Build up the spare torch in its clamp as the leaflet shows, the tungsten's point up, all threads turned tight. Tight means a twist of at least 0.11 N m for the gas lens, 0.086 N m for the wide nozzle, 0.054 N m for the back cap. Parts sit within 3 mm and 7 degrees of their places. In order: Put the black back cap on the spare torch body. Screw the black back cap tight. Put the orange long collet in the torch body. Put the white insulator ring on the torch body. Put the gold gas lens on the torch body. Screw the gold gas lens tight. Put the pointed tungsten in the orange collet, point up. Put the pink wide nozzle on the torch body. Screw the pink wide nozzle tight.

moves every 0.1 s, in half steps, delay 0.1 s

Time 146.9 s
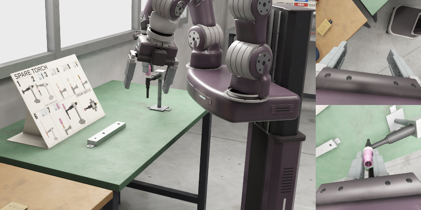C518 R491617728500600500564500577023e517505694 L492583535479596519595516525094e552490558

R502498499500482500510
R502498499500460500500
R502498499500428500500
R502498499500398500500e496496505 Le501500502
R502500499500386500500
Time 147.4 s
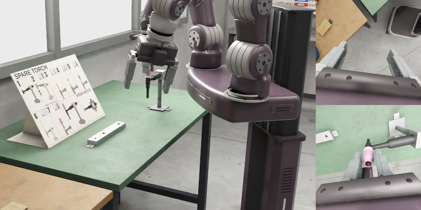C518 R491617728500600500537500593033e517505694 L492583535479596519595516525094e552490558

R502500499500386500500
R500498500500386500500
R500498500500384500500
R502498499500384500500
R502498499500386500500
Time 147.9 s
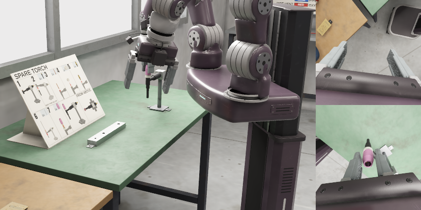C518 R491617728500600501433499575033e516505694 L492583535479596519595516525094e552490558

R502498499500384500500
R502498499500384500500
R502498499500386500500
R502498499500386500500
R502498499499384498500
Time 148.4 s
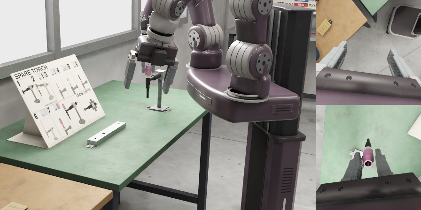C518 R491617728499600501404500473033e516504694 L492583535479596519595516525094e552490558

R502500499499384498500
R502500499500386500500
R502498499500386500500
R502498499500384500500
R502498499500384500500
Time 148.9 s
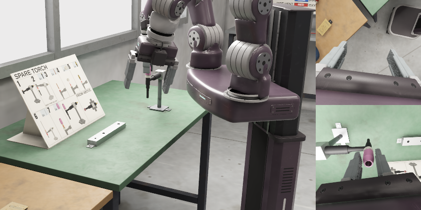C518 R491617728500600500481500402033e516505694 L492583535479596519595516525094e552490558

R502498499500386500500
R502498499500384500500
R502498499500384500500
R502498499500386500500
R502498499501386502500
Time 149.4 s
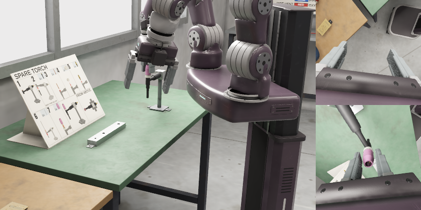C518 R491617728500600500580500441033e516505694 L492583535479596519595516525094e552490558

R500498500501392502500
R502498499500434500500
R502498499500478500500
hold
hold
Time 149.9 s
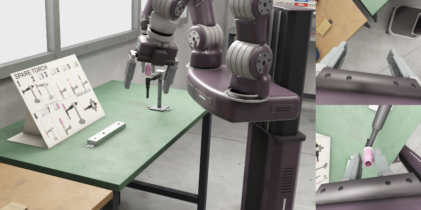C518 R491617728500600500599500510033e517505694 L492583535479596519595516525094e552490558

R502498499500518500485
R502498499500542500500
R502500499500574500500
R502500499500602500500
R502500499500612500500
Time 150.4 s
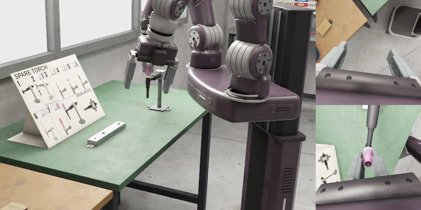C518 R491617728500600500598500478023e517505694 L492583535479596519595516525094e552490558

R502500499500614500494
R502500499500616500500
R502500499500616500500
R502500499500616500500
R502500499500614500500
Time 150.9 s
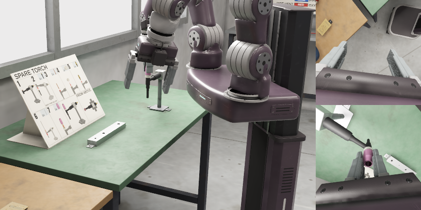C518 R491617728500600500524500403023e517505694 L492583535479596519595516525094e552490558

R500500500500614500500
R500500500500616500500
R500500500500616500500
R500500500500616500500
R500500500500616500500
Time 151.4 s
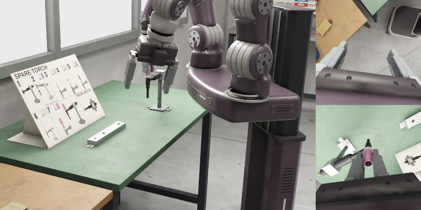C518 R491617728500600500424500435023e517505694 L492583535479596519595516525094e552490558

R502500499500616500500
R502500499500614500500
R502500499500614500500
R502500499500616500500
R502500499500616500500
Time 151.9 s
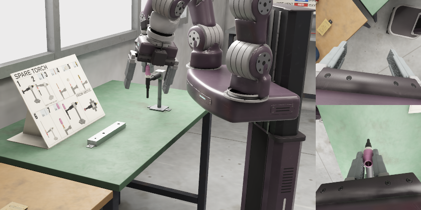C518 R491617728500600500408499540023e517505694 L492583535479596519595516525094e552490558

R502500499500614500500
R502500499500616500500e495496506 Le500502500
R502500499500616500500
R502500499500616500500
R502500499500616500500
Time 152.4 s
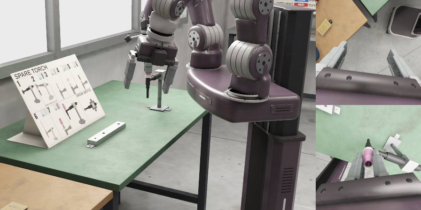C518 R491617728500600500496500600023e516504695 L492583535479596519595516525094e552490558

R502500499500606500500
R502500499500566500500
hold
hold
hold
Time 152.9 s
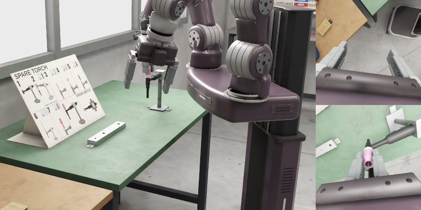C518 R491617728500600501564500577023e516504695 L492583535479596519595516525094e552490558

R502500499500482500510
R502500499500460500500
R502500499500428500500
R500498500500400500500
R500498500500388500500
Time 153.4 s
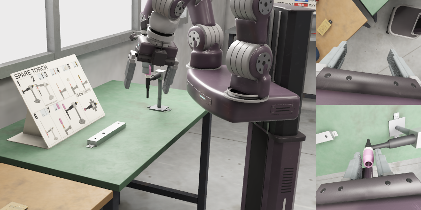C518 R491618728500600500538500593033e516505695 L492583535479596519595516525094e552490558

R502498499500386500500
R502498499500386500500
R502498499500388500500
R502498499500388500500
R502498499500388500500
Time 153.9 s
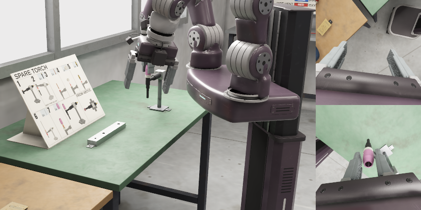C518 R491618728500600501444499583033e516505694 L492583535479596519595516525094e552490558

R502498499498386501500
R502498499500386500500
R502498499500388500500
R502498499499386498500
R502498499499386498500
